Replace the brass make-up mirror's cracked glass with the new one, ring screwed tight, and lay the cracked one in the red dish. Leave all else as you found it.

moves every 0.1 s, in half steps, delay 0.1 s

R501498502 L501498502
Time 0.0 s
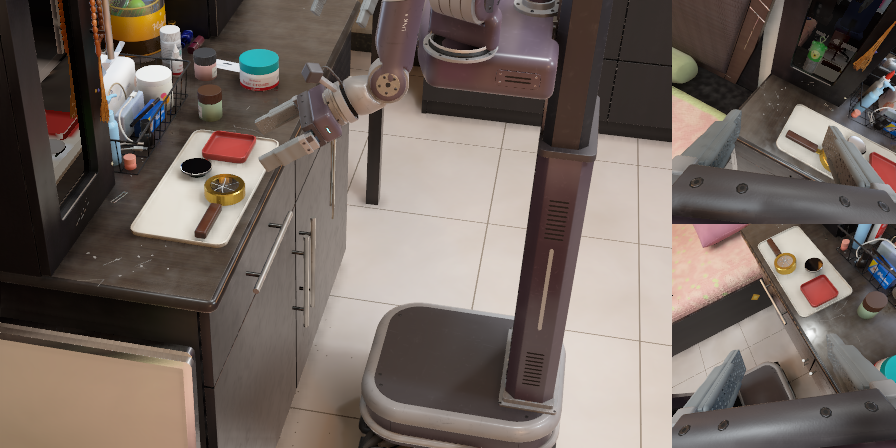C536 R510739755465573441415501552094e551631786 L479741637413549493488493599094e545649663

B500503500
R501500502 B501510501
B501521502
B502531503
B502540504
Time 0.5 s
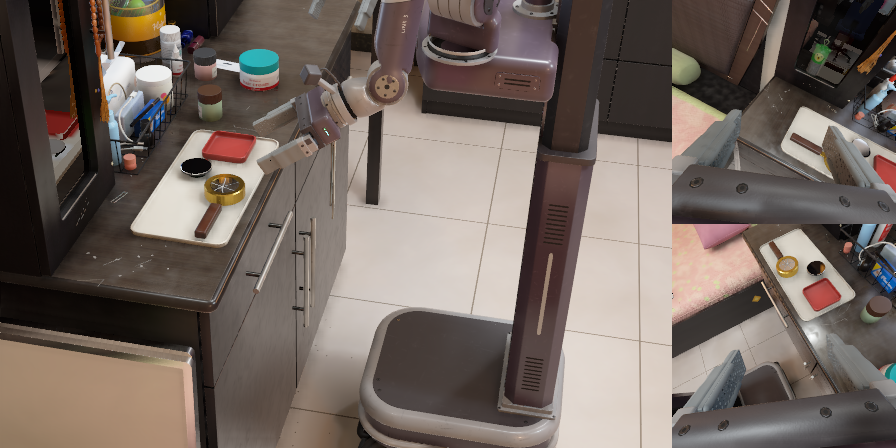C536 R508739747465573441414501552094e549631778 L478740629413549492487493599094e544649654

B503549505
B503555505
B503560506
B503563506
B503565506
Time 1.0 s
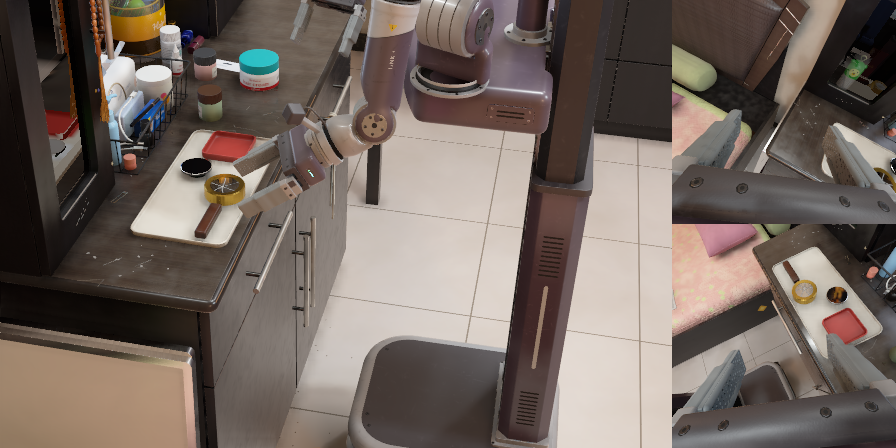C536 R499739715467573440413501550094e540631747 L472741596413549491485493599094e537649624

B503564506
B503563507
B504560506
B503554505
B503547505
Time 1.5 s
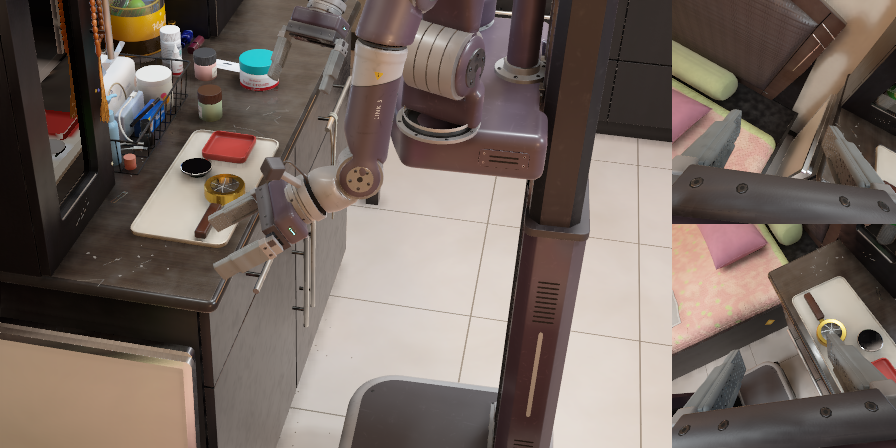C536 R491739680468573440412501548094e531631714 L466741560414549489483493598094e531649590

B502540504
B502531503
B501521502
B501510501
hold
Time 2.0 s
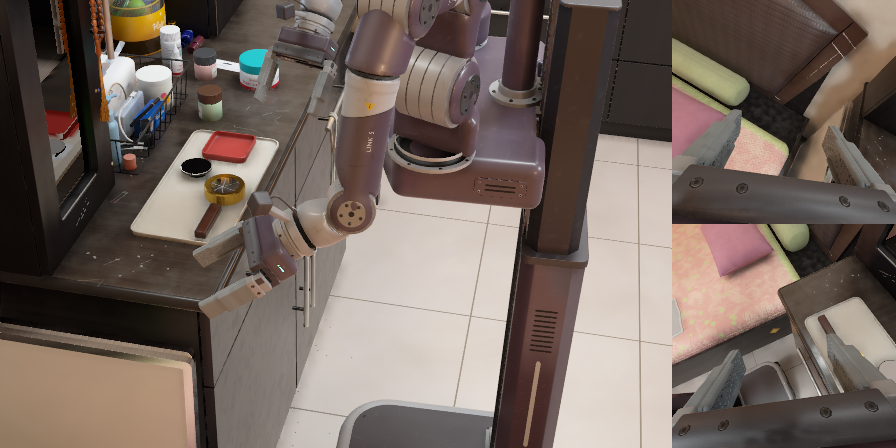C536 R488739664469573440412501547094e527632699 L464741545414549488482493598094e529649575

hold
hold
hold
hold
hold
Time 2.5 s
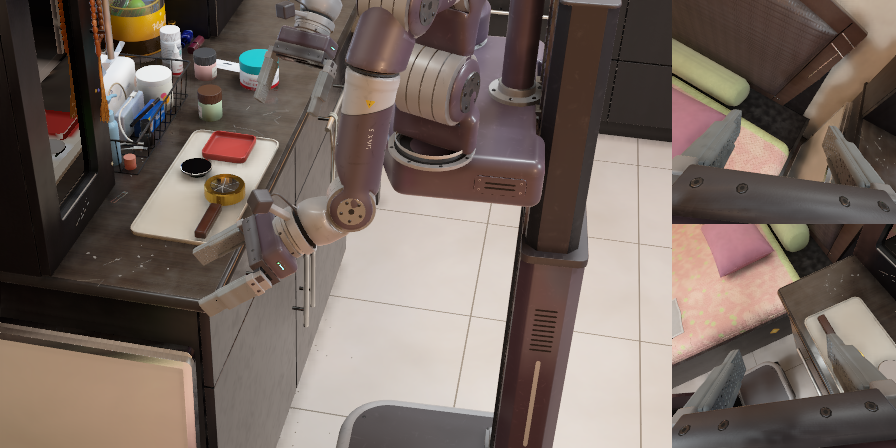C536 R488739665469573439412501547094e527631699 L464741545414549488482493598094e529649575

hold
hold
R498504504503502500500 L499504516492508493497e496494501
R492510506506504498500e499500496 L499510531485518484494e487484503
R486518508509506495500e491506495 L495518552482528476500
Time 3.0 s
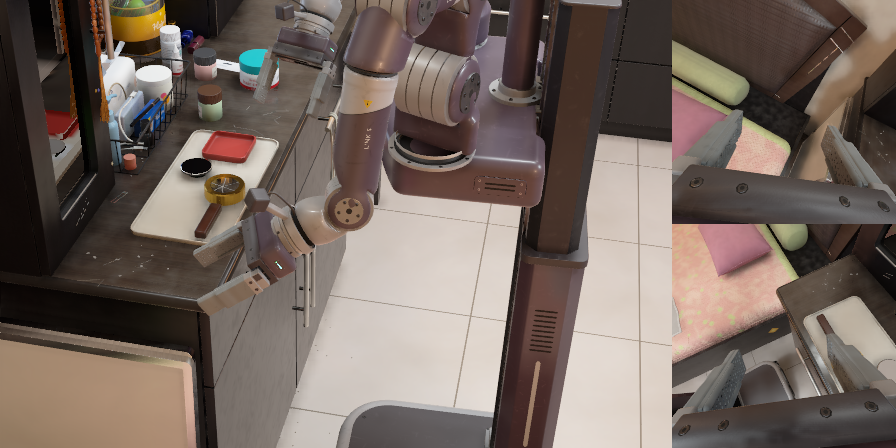C536 R487741666468575442412500548094e527632698 L464742549416553490488499599088e527648576

R481526512512508496500 L491526573479532473497e477486523
R478530514512508496500 L489530587478536474500e482494539
R475530517512508499500 L488532590478538474497
R477530516512508499500 L488530590480540475500
R478528514512510496500 L488528590484542477497
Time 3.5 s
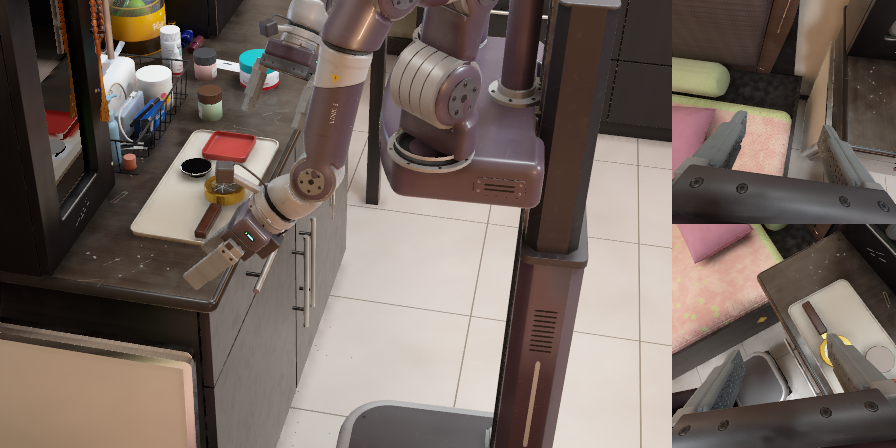C536 R480749669467581452416498554094e522636697 L460751571431572504524518595082e523646586

R478530514512510496500 L490530589484542479500
R475530514512508499500 L490530589484544479497
R477530516512508499500 L491530590487544480500
R477530516513508497500 L491530590488544481497
R477530516513510497500 L491530590492546483500
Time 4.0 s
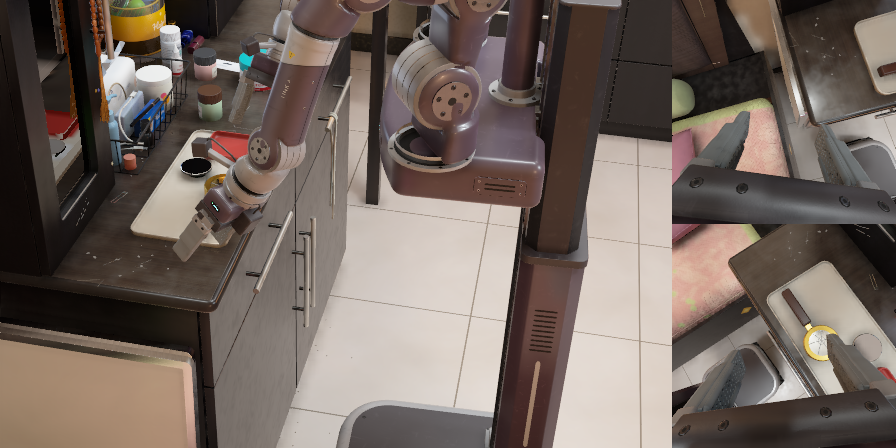C536 R474758673467587465421494561094e516642694 L457760596451586516563522574073e514648594

R477528516512510499500 L490528589495548484497e440512526
R478528514512508499500 L490528589495548484500e440516531
R477528513512508499500 L490528589496546485500e433516534
R478528514512508499500 L490526589500548487500e432516537
R478530514512510499500 L490526589503548488500e432520540
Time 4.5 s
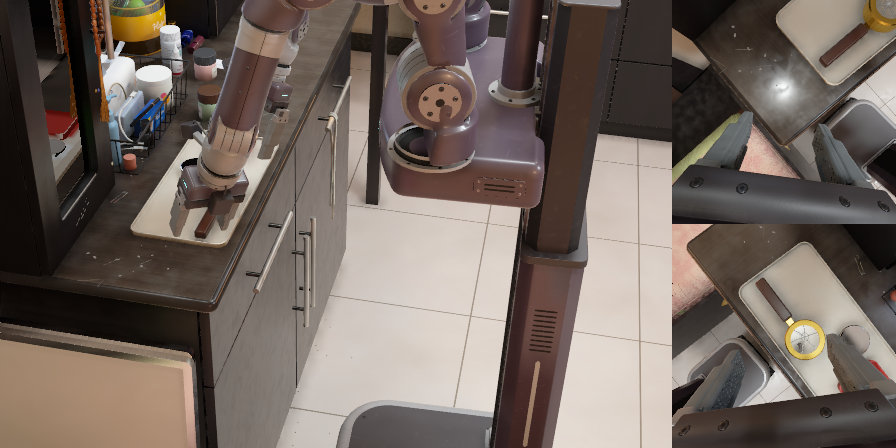C536 R467767677466591477426489566094e511649692 L453768620475592529592514538070e497651603

R478530514512510499500e497518492 L493528589503548488500e430526544
R478528514512508499500e487530490 L493528589506548488500e460516526
R478526514512508499500 L490526586507548490500e451542541
R481524512512508499500 L493522579510548490500e449542539
R485516509510508500500 L495516559511540491500
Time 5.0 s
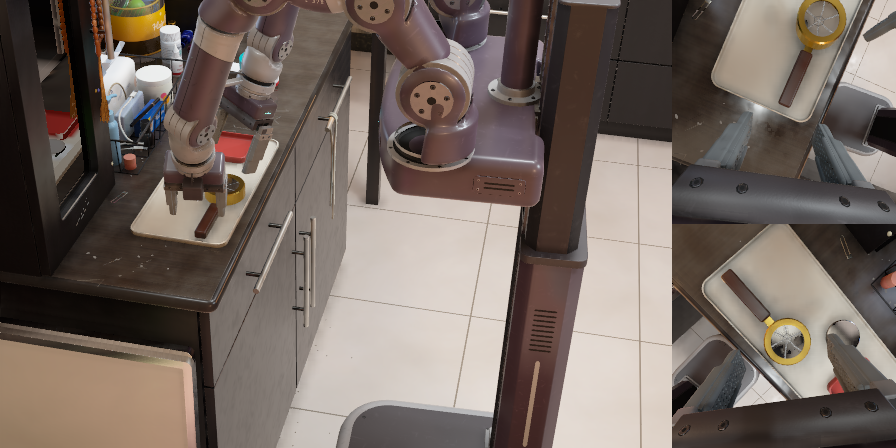C536 R460775680467594490431483571094e508657689 L451775644500592538600503493070e481660615

R492512506508506501500 L500510536510532493500
R497502502506504501500 L502502516506518498500
L504500505503506500500
hold
hold
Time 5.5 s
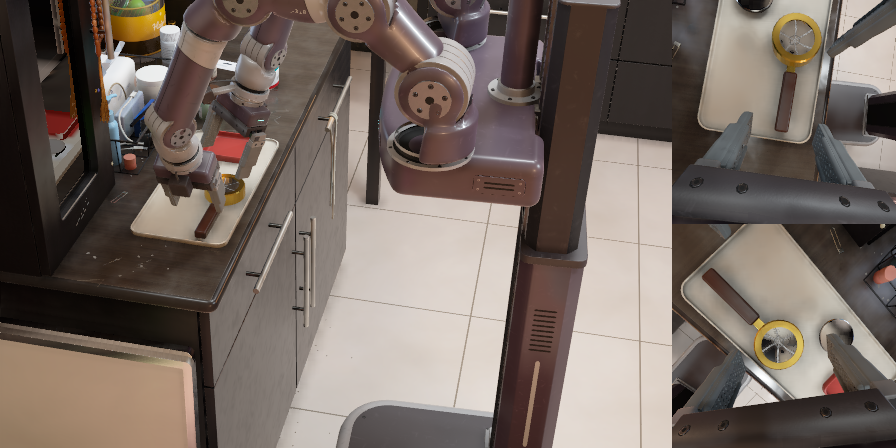C536 R459776681467594495434480572094e509660688 L451777649509591541597500478070e479665617

hold
hold
hold
R506498501 L504496499
hold
R503498500
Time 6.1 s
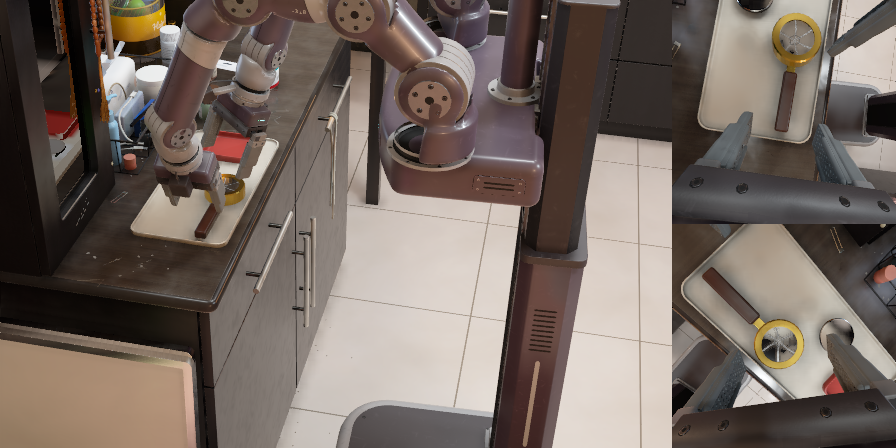C536 R459776681467594495433480572094e510660688 L451777648509591541598500478070e479664617

hold
hold
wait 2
R507498502502500499500
R508500504502500496500
R508502507504500495500
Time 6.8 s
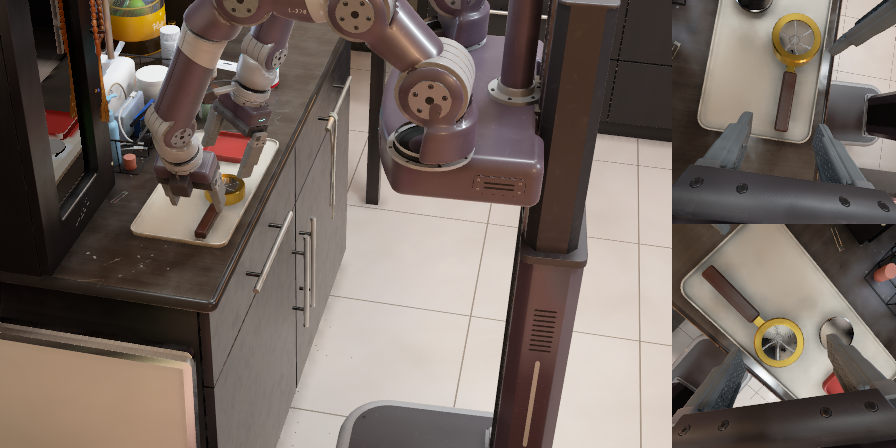C536 R460776682468595496433481572094e509659688 L451777648509591541598500478070e479664617

R510502510505502494500
R510500513506502495500e483492498 Le502502499
R508500514506502495500
R507500515509502495500
R505498516510502497500
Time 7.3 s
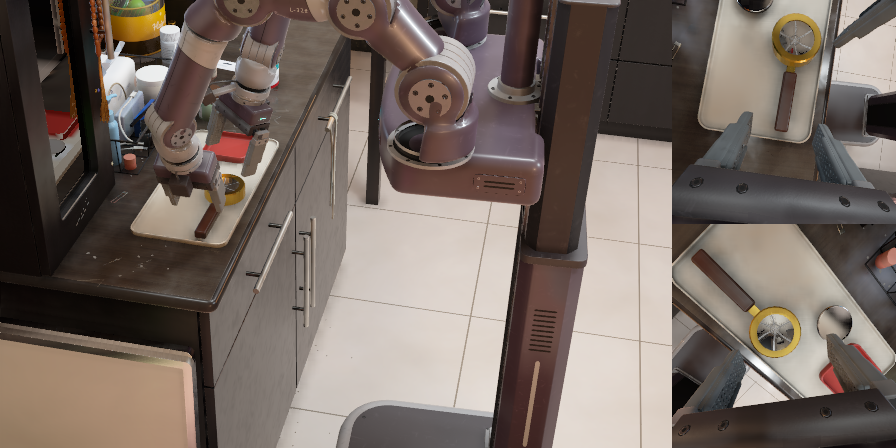C536 R462777685473596502433480572094e505658688 L451777648509591541598500478070e479664617

R502496516507502500500
R498496514507502502500
R495496509505502504500
R492496503504500505500
R492496499499498506500
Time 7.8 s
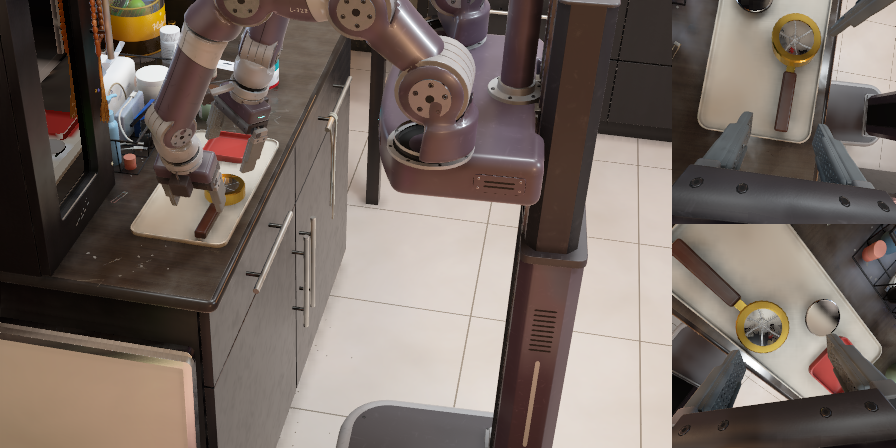C536 R460777688472596508435475571094e506659688 L451777648509591541598500478070e479664617

R491496492496498508500
R493496488495498506500
R495496484494498505500
R500498480490498503500
R503500480490498503500
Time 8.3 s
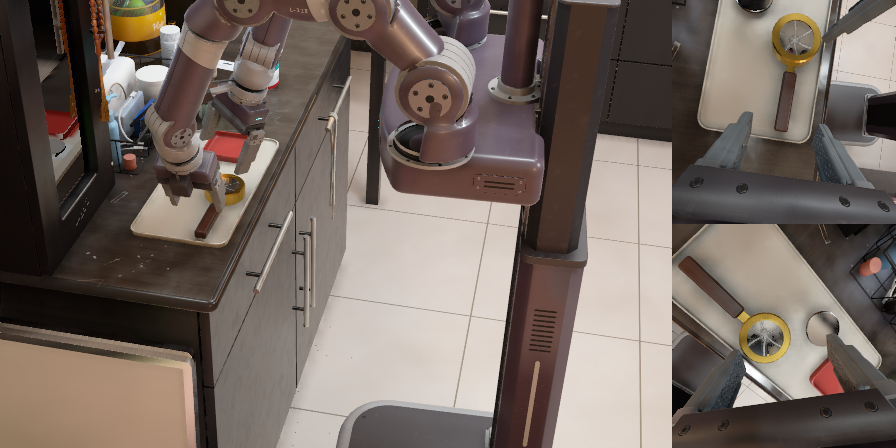C536 R458776684467594502434476572094e509660688 L451777648509591541598500478070e479664617

R504500482491498502500
R505498484493498500500e385456482
R506500488494498499500
R498498474
R498498458479494506500
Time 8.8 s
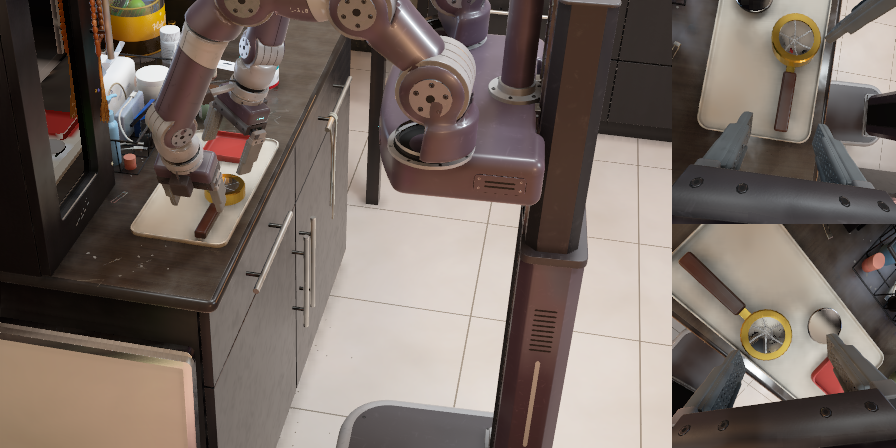C536 R458776686468595505435474571094e501656687 L451777648509591541598500478070e479664617

hold
hold
hold
hold
hold
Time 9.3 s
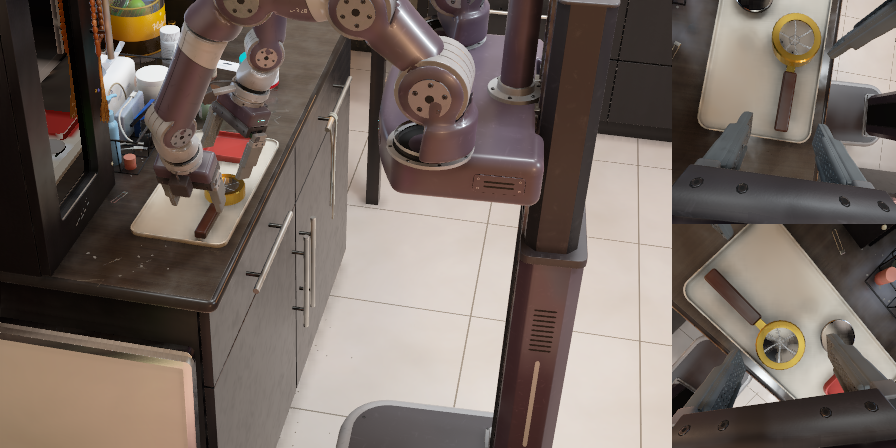C536 R459776681467594495433480572094e496655686 L451777648509591541598500478070e479664617

hold
R501506502500506493497 L501504502504500499488
R501514502499514483494 L502512503509500498476
R501520502500518477500 L502518506512500496500
R500522500499520476500 L503524508514500495492
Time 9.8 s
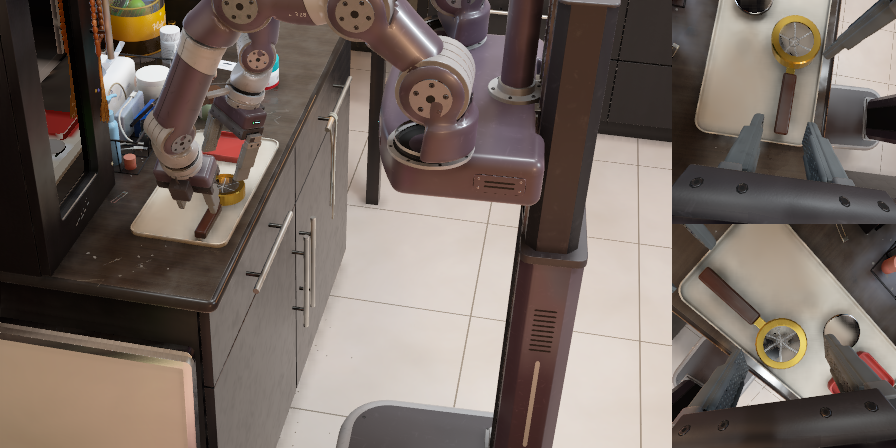C536 R459779681477597497438488577088e494657686 L451779649511588546597500478046e478668616

R498524501500522474500 L505524509515500496500
R500524503502520473500 L505522509514500499500
R502520503503518478500 L505520506513498497500
R504516502502514483497 L505516504510498497500
R503518500503508490497 L504518502
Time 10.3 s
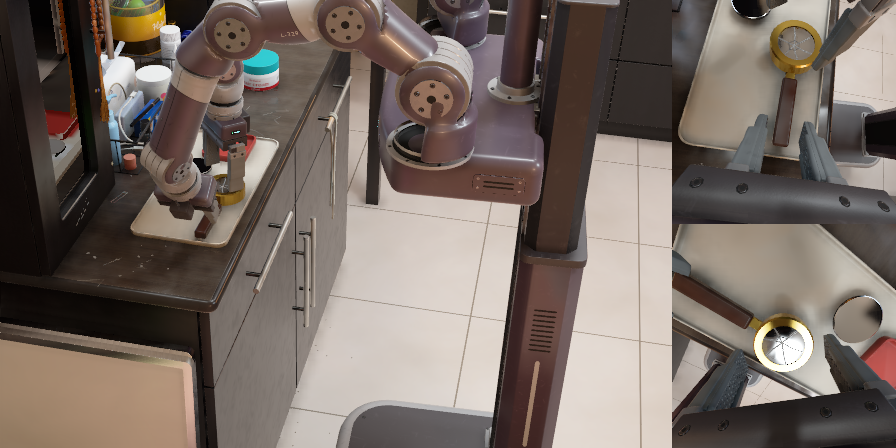C536 R459786681499600500451499587088e488665685 L451786651513581557598499478038e475677613

R503524500500504497497 L503524500
R503522500500500500497 L501520502
R501516502 L501514502
R501508502 L503510500
R503504500 L503506500
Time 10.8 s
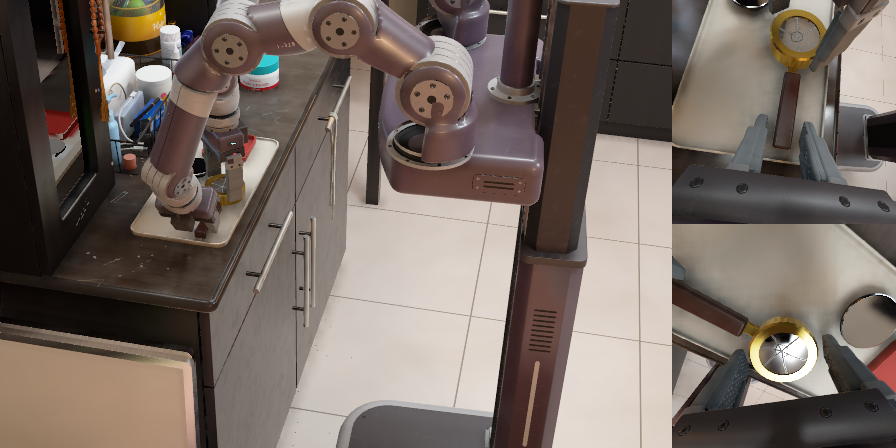C536 R459791682500600501452500588085e487670685 L451791651513581557598499478038e474682613

hold
hold
R500498500498500501460 L503498500500500500462
R500498500498500501460
R501498502500500500490
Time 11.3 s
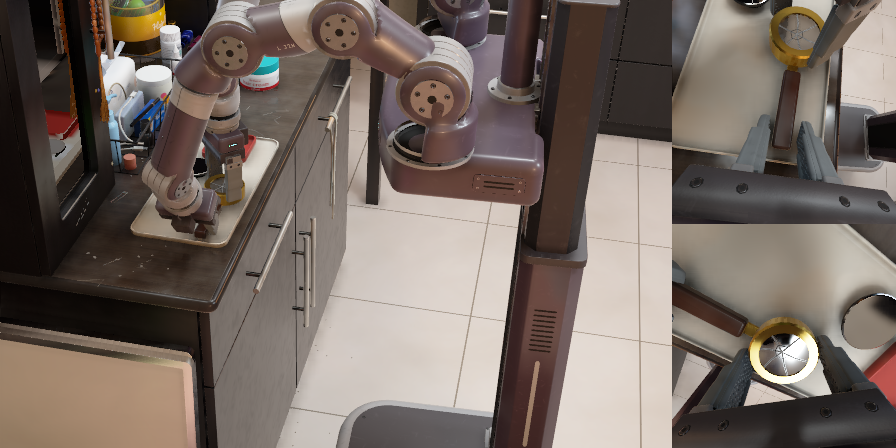C536 R459791681500600500452500588075e487670685 L451791651513581557598499478021e474683613

R503498500500500500490
R503498500500500500490
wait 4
R503498500500486500500
R503498500500466500500
R503498500500446500500
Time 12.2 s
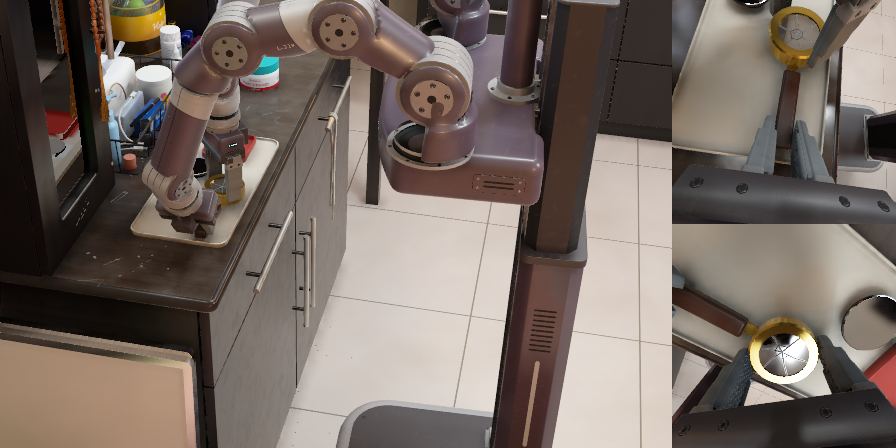C536 R459791681500600500446500584075e487670685 L452791651513581557598499478021e474683613

R503498500500432500500
R503498500500416500500
R503498500500404500500
R503498500500400500500
R503498500500400500500
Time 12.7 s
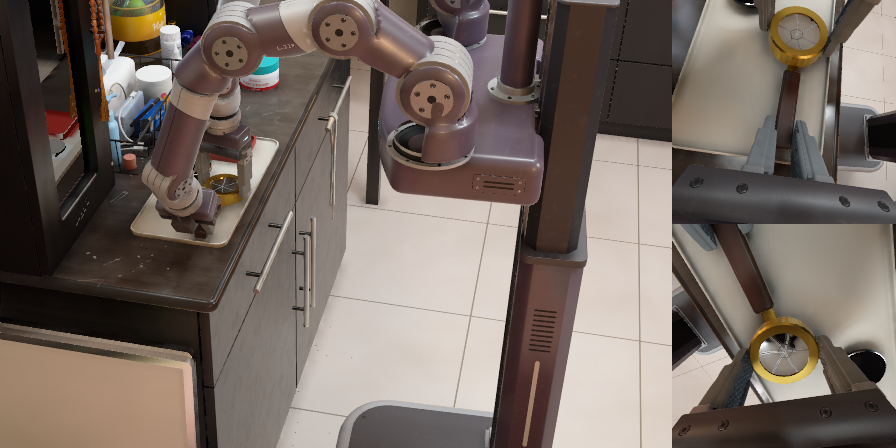C536 R459791681500600500403499523075e487670685 L451791651513581557598500478021e474683613

R503498500500400500500
R501498502500400500500
R500498500500398500500
R500498500500398500500
R502498499500398500500
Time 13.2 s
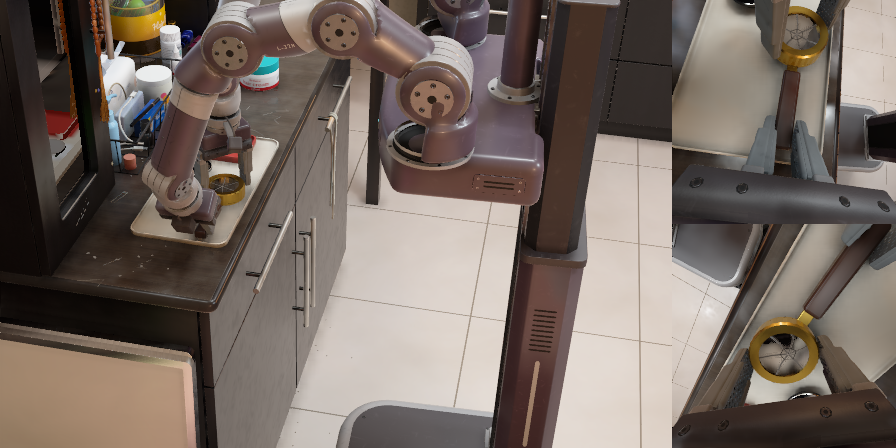C536 R459791681499600500425500434075e487670685 L451791651513581557598499478021e474683613

R503498500500398500500
R503498500500400500500
R503498500500400500500
R503498500500398500500
R503498500500398500500
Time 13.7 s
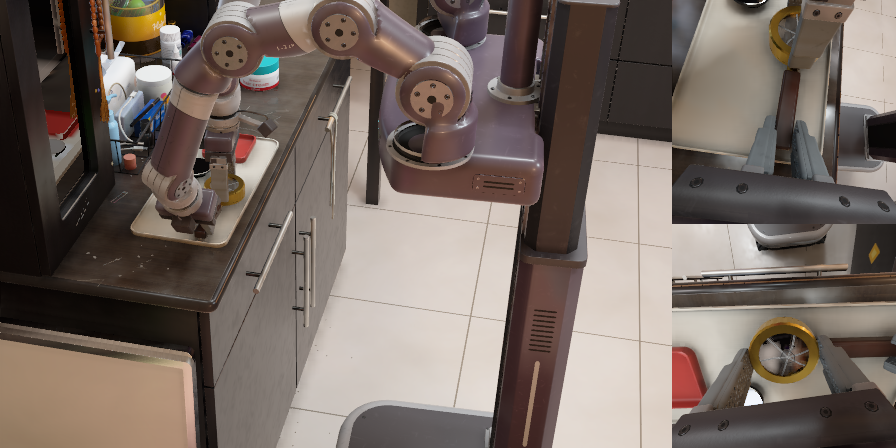C536 R459791681500600500512500401075e487670685 L451791651513581557598499478021e474683613

R503498500500400500500
R503498500500400500500
R503498500500398500500
R503498500500398500500
R501498502500400500500
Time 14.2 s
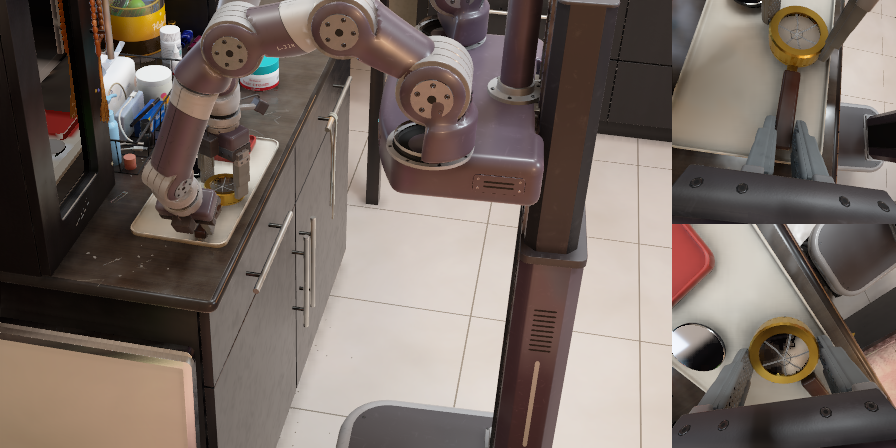C536 R459791681500600499589500454075e487670685 L451791651513581557598499478021e474683613

R501498502500400500500
R500498500500398500500
R502498499500398500500
R503498500500400500500
R503498500500408500500
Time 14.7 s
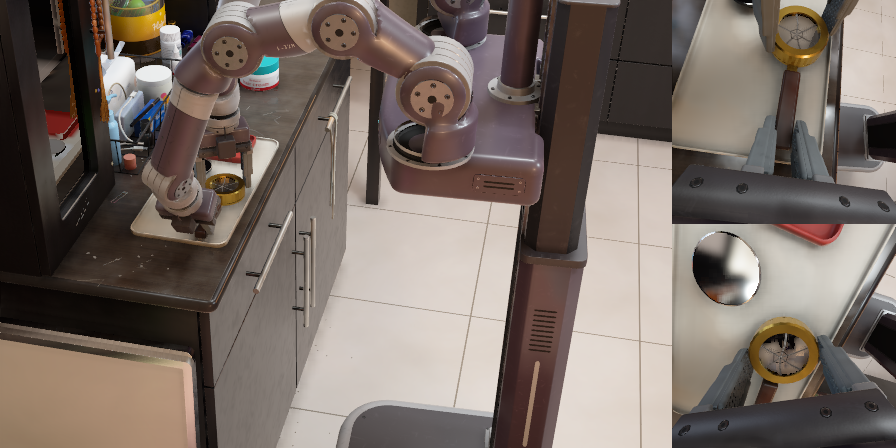C536 R459791681500600500588500547075e487670685 L451791651513581557598499478021e474683613

R503498500500442500500
hold
hold
R503498500500500500500
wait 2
R503498500500500500510
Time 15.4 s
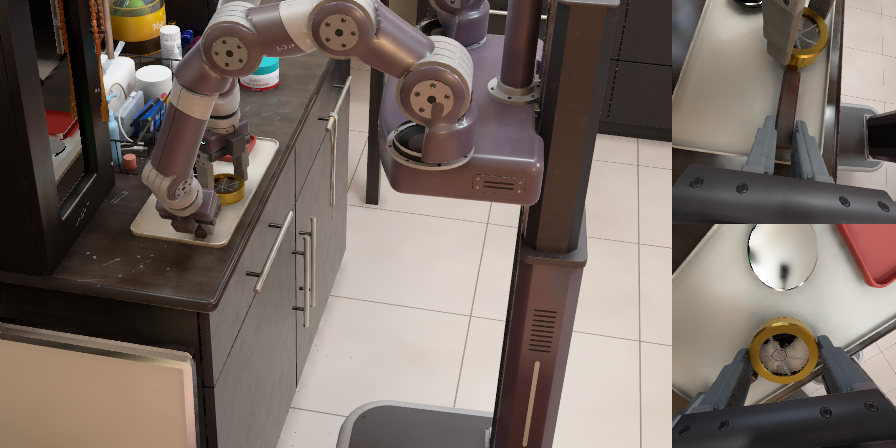C536 R459791681500600500566500575075e487670685 L451791651513581557598499478021e474683613

R503498500500500500508
hold
hold
R500498500500508500500
R500498500500546500500
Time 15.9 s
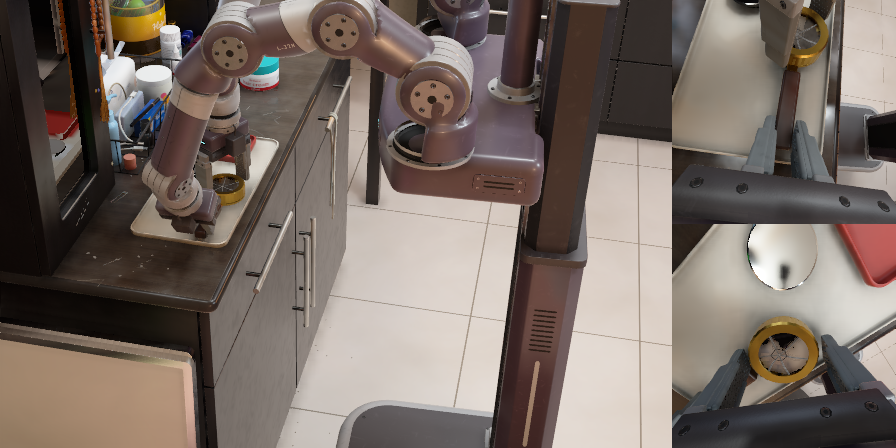C536 R459791681500600500567500574083e487670685 L451791651513581557598499478021e474683613

R503496500500588500500
R503496500500606500500
R503496500500610500500
R501496502500608500500
R501496502502610499500
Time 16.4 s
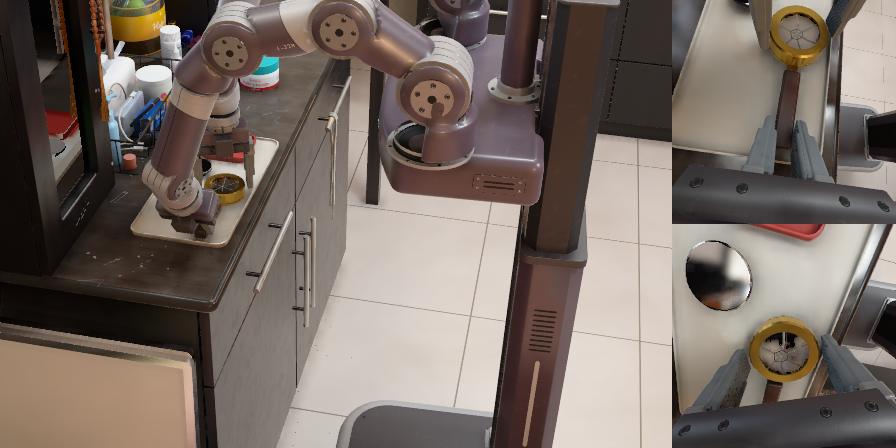C536 R459790681500600499600500498083e488669685 L451791651513581557598499478021e474683613

R503496500502610499500
R503496500500608500500
R502496499501608502500
R500496500501610502500
R501498502500610500500
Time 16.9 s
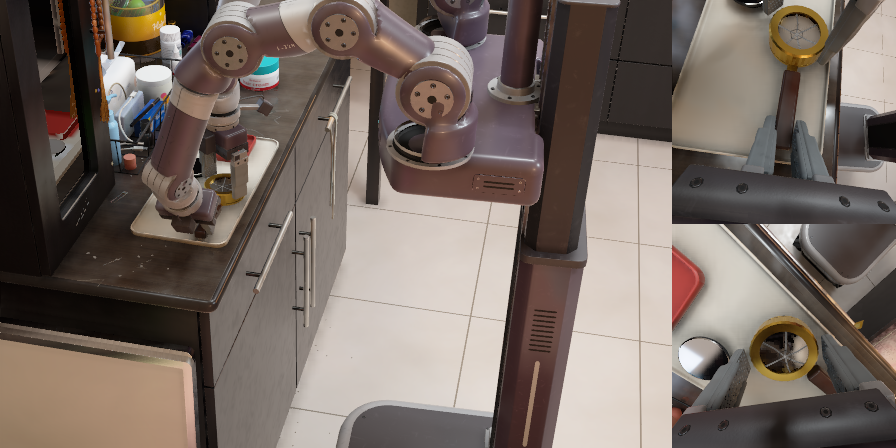C536 R459790681500600500549500413083e488669685 L451791651513581557598499478021e474683613

R503498500500608500500
R503498500500608500500
R502500499500608500500
R500502500500610500500
R503500500500610500500
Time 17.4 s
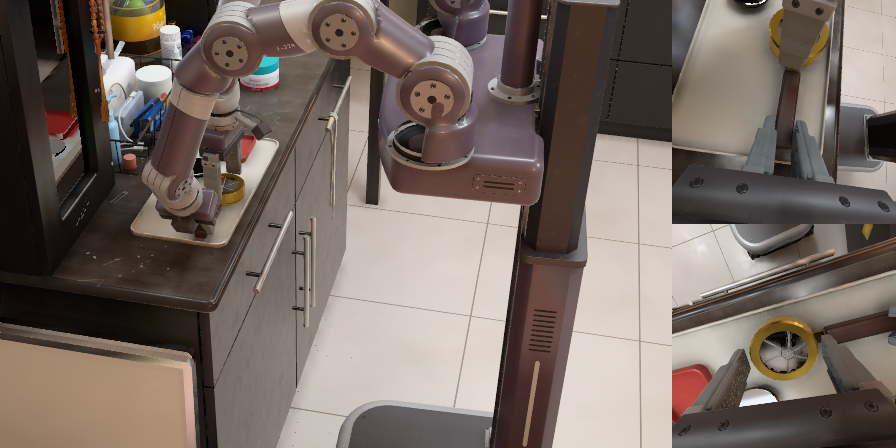C536 R459790681500600500449500414083e488670685 L451791651513581557598499478021e474683613

R503500500501610502500
R503500500501610502500
R503500500498608501500
R501500502498606501500
R501502502500586500500
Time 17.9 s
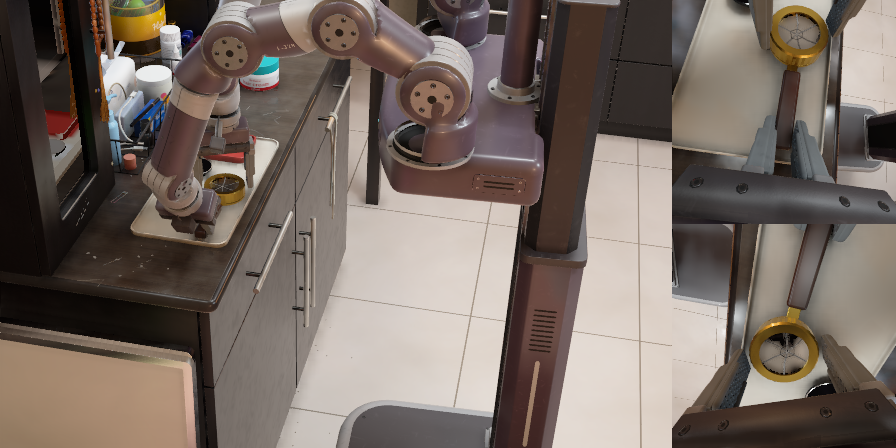C536 R459791681500600500400500500083e488670685 L451791651513581557598499478021e474683613

R503502500500562500500
R502500499501540502500
R502498499501524502500
R501498502500512500500
R501498502
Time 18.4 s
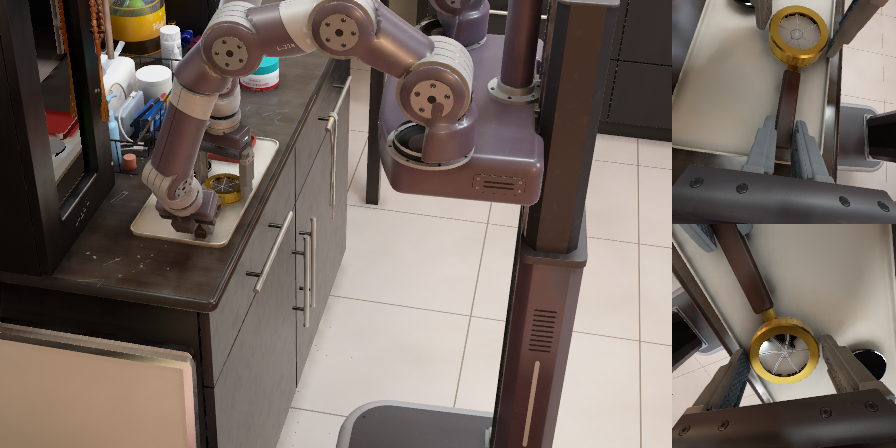C536 R459791681500600500411500545083e488670685 L451791651513581557598499478021e474683613

hold
R503498500500498500460
R503498500500498500460
R503498500500500500460
R502498499500500500490
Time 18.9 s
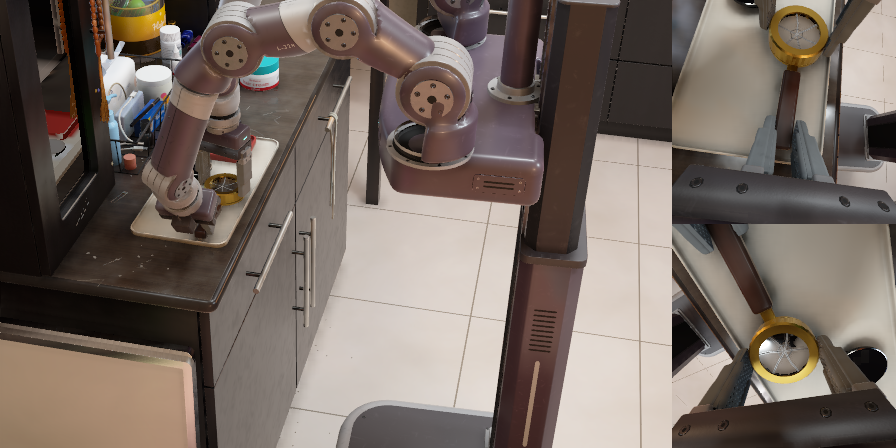C536 R459791681500600500411500545075e488670685 L451791651513581557598499478021e474683613

R502498499500492500490
R503498500500454500490
R503498500500412500500
R503498500500394500500
R503498500500392500500
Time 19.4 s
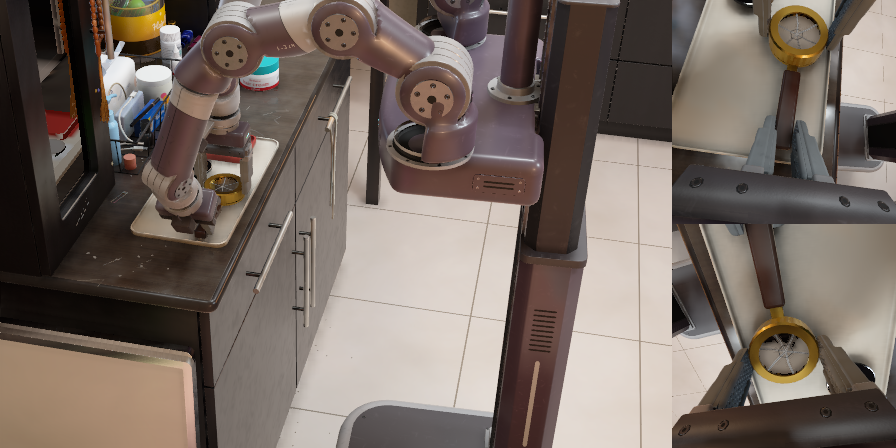C536 R459791681500600500400500501075e488670685 L451791651513581557598500478021e474683613

R503498500500392500500
R500498500500392500500
R500498500500390500500
R503498500500390500500
R503498500500392500500
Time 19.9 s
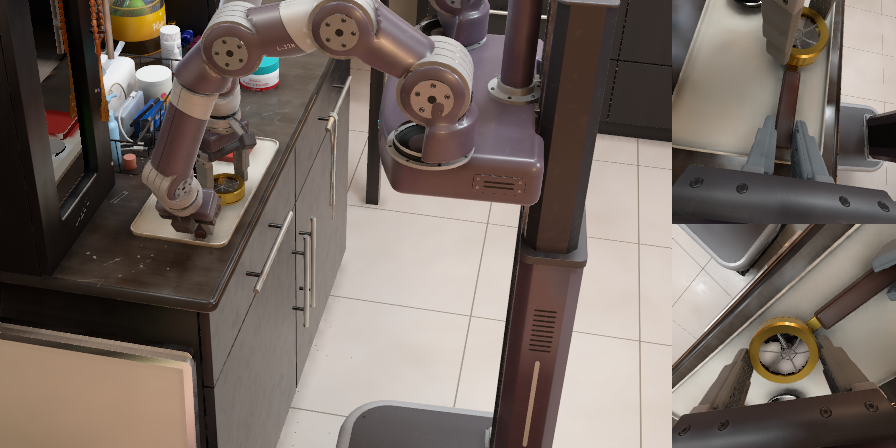C536 R459791681499600500449500414075e488670685 L451791651513581557598499478021e474683613

R503498500499392498500
R503498500499392498500
R503498500500390500500
R503498500500390500500
R503498500500390500500
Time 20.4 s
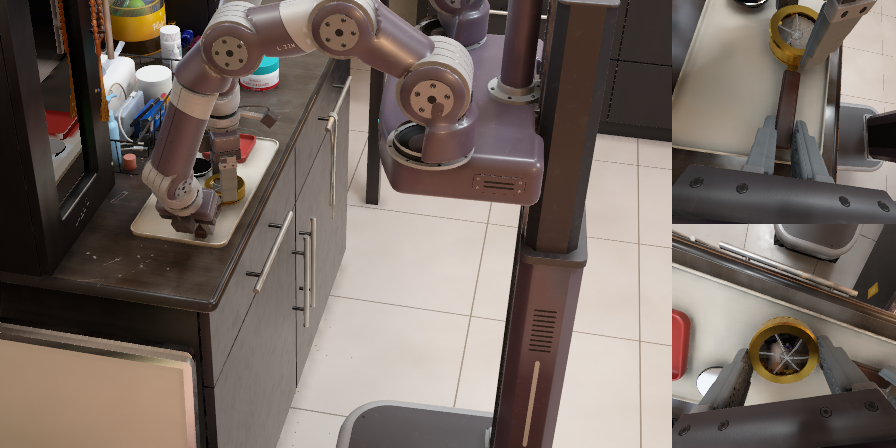C536 R459791681500600500548500412075e488670685 L452791651513581557598499478021e474683613

R503498500500390500500
R503498500500390500500
R503498500500390500500
R501498502500392500500
R501498502500392500500
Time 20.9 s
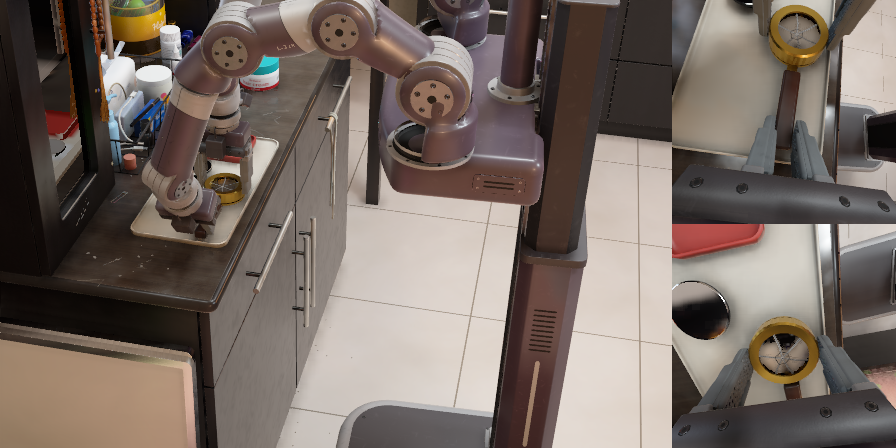C536 R459791681500600500600500498075e488670685 L452791651513581557598499478021e474683613

R503498500500400500500
R503498500500438500500
hold
hold
hold
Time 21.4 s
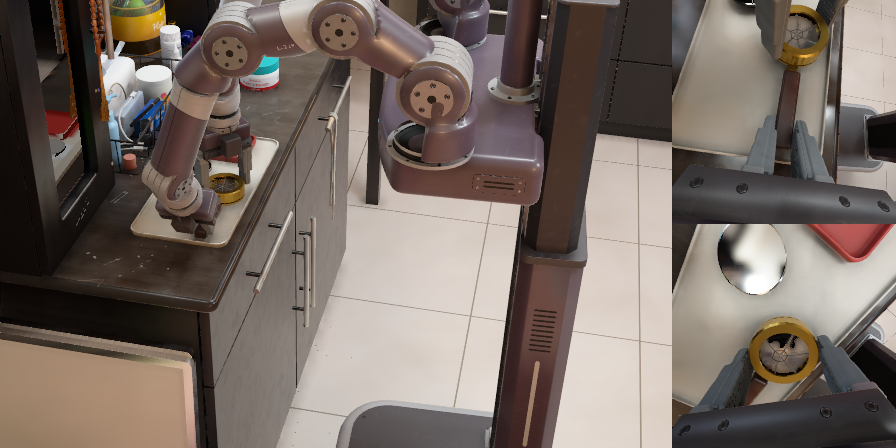C536 R459791681500600500584500554075e488670685 L451791651513581557598499478021e474683613

R503498500500500500510
R503498500500500500508
hold
hold
R500498500500524500500
